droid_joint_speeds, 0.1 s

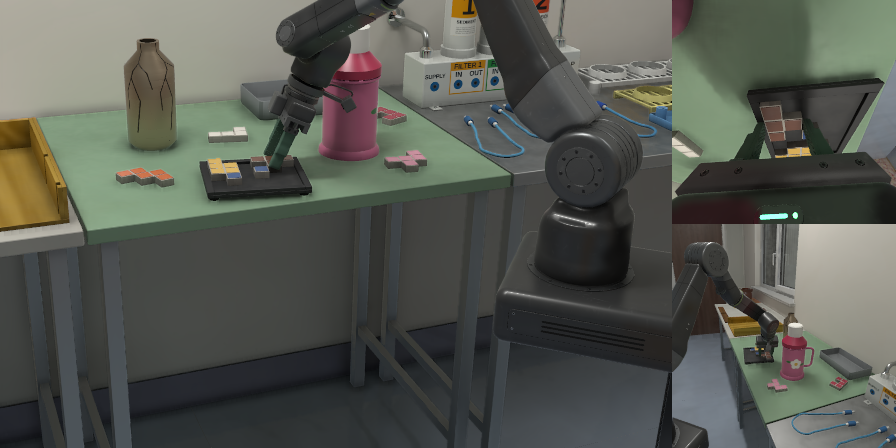R joints 13 45 78 25 43 -61, 642 -130 35, 35 21 -91, -52 85 0, 54. Torso joints 375. Base. Camera -55 1511 680, 30 -87 -40, -94 -34 2

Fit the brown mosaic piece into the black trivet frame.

[0.00, 0.00, 0.00, 0.00, 0.00, 0.00, 0.40, 0.000, 0.000, 0.000, 0.00]
